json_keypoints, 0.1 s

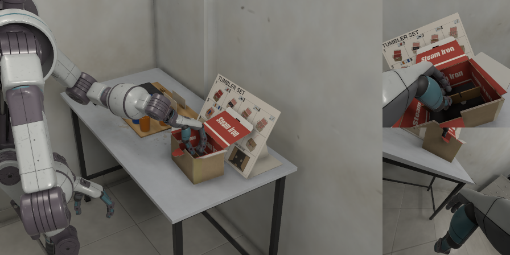R 170 -189 685, 0 1 -100, 91 -42 0, 97, tips 22 -1 153, 30 117 154, 6 117 154. L 623 -138 814, 10 -21 -97, -98 -17 -6, 12, tips 21 -42 154, 34 -74 155, 9 -74 154. Base. Camera -42 -1665 1926, 33 79 -52, 92 -40 -1
{"right": {"points": [170.1, -190.3, 804.7, 117.2, -164.6, 684.8, 223.5, -214.3, 684.6], "thumb": [21.7, -1.0, 153.2], "index": [29.8, 116.6, 154.5], "middle": [5.9, 117.0, 154.4]}, "left": {"points": [610.9, -113.8, 930.5, 606.6, -141.2, 812.7, 638.5, -135.7, 814.7], "thumb": [21.2, -41.5, 153.5], "index": [33.8, -74.4, 154.7], "middle": [9.2, -74.4, 154.3]}, "base": [0.0, 0.0, 0.000]}

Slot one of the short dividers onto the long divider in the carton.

{"right": {"points": [170.0, -190.3, 804.6, 116.9, -164.5, 684.7, 223.6, -214.4, 684.5], "index": [29.7, 116.2, 154.7], "middle": [5.9, 117.1, 154.4]}, "left": {"points": [611.2, -113.3, 935.7, 606.7, -140.6, 817.8, 638.9, -135.0, 819.8], "thumb": [21.8, -40.9, 153.5], "index": [33.7, -74.5, 154.7], "middle": [9.2, -74.5, 154.3]}, "base": [0.0, 0.1, 0.000]}
